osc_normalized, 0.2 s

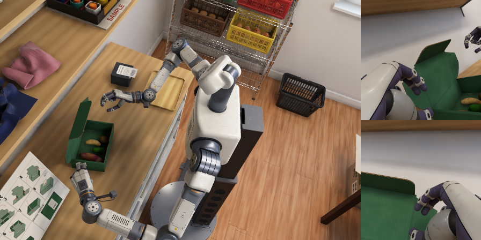R 539 -160 1053, 69 51 -52, 66 -14 74, 30, tips 15 25 124, 23 69 125, 6 69 125, -10 40 66, -22 39 60. L 553 192 1028, 21 -71 -67, -50 51 -70, 30, tips 15 -24 124, 23 -69 126, 6 -70 126, -10 -40 66, -21 -39 59. Base. Camera 275 860 2366, -7 -61 -79, -98 -9 15

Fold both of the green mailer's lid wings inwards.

[0.039, -0.087, -0.011, 0.258, 0.201, -0.047, 0.38, 0.000, 0.000, 0.000, 0.000, 0.000, 0.000, 0.000, 0.000, 0.000, 0.000, 0.000, 0.000, 0.000, 0.000, 0.000, 0.064, 0.010, -0.001, -0.188, 0.198, 0.168, 0.37, 0.000, 0.000, 0.000, 0.000, 0.000, 0.000, 0.000, 0.000, 0.000, 0.000, 0.000, 0.000, 0.000, 0.000, 0.000, 0.000, 0.000, 0.000]
